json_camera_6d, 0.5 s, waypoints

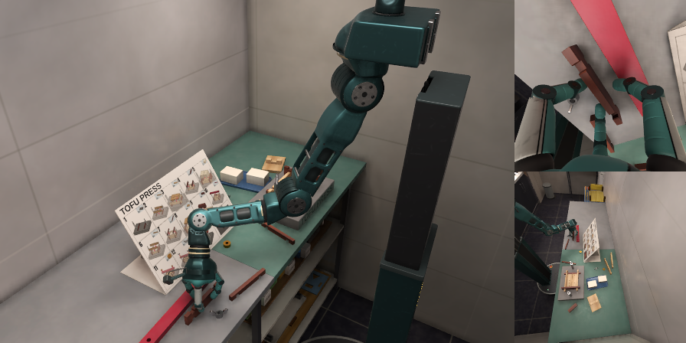R -158 369 1246, 1 85 53, 4 -53 85, 46, tips 0 -32 152, 27 15 153, -27 16 153. Base. Camera 1001, -1 -85 -53
{"arm": {"position": [-0.158, 0.369, 1.246], "rotation": [-0.999, -0.017, 0.039, 0.042, -0.527, 0.849], "gripper": 0.046, "thumb": [0.000, -0.032, 0.152], "index": [0.027, 0.015, 0.153], "middle": [-0.027, 0.016, 0.153]}, "base": [0.000, 0.000, 0.000]}

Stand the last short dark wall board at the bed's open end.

{"arm": {"position": [-0.158, 0.369, 1.246], "rotation": [-0.999, -0.017, 0.039, 0.042, -0.527, 0.849], "gripper": 0.030, "thumb": [0.000, -0.032, 0.152], "index": [0.006, 0.003, 0.152], "middle": [-0.027, 0.016, 0.153]}, "base": [0.000, 0.000, 0.000]}
